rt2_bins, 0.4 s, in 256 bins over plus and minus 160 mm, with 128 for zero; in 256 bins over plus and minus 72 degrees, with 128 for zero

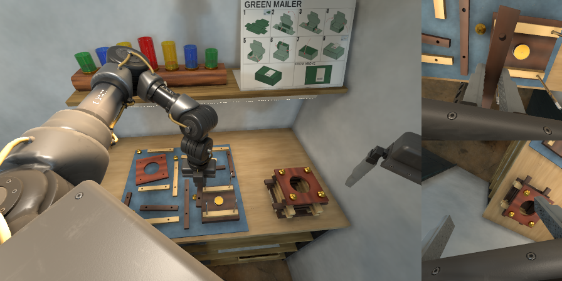R 404 -156 468, 0 0 -100, 19 98 0, 110. L 385 254 185, 0 0 -100, 50 -86 0, 19. Base. Head 32 46. Camera 119 43 762, 59 37 -72, 53 -85 0

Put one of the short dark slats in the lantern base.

0 128 128 128 128 128 128 0 133 119 129 128 128 137 230 128 128 128 128 128
